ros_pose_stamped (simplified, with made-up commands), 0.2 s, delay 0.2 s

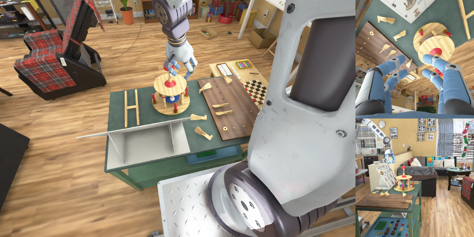R 708 47 332, 21 -18 -96, 62 78 -1, 35, tips 19 -26 146, 18 25 146, -18 25 146, -18 -25 146. Base. Camera 230 174 703, 55 -13 -82, -22 -98 0
pose: {position: {x: 0.7078, y: 0.0472, z: 0.3321}, orientation: {x: 0.325, y: 0.936, z: -0.049, w: 0.128}}
gripper: {position: 0.0347}
thumb: {thumb_x: 0.0186, thumb_y: -0.0261, thumb_z: 0.1458}
index: {index_x: 0.0184, index_y: 0.0247, index_z: 0.1458}
middle: {middle_x: -0.0184, middle_y: 0.0248, middle_z: 0.1458}
ring: {ring_x: -0.0184, ring_y: -0.0248, ring_z: 0.1458}
base: {forward: 0.0000, left: 0.0000, turn_left: 0.000}

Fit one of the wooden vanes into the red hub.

pose: {position: {x: 0.6806, y: 0.0079, z: 0.2577}, orientation: {x: 0.502, y: 0.836, z: -0.117, w: 0.188}}
gripper: {position: 0.0359}
thumb: {thumb_x: 0.0186, thumb_y: -0.0261, thumb_z: 0.1466}
index: {index_x: 0.0184, index_y: 0.0257, index_z: 0.1468}
middle: {middle_x: -0.0184, middle_y: 0.0258, middle_z: 0.1468}
ring: {ring_x: -0.0184, ring_y: -0.0258, ring_z: 0.1468}
base: {forward: -0.0001, left: -0.0001, turn_left: 0.000}
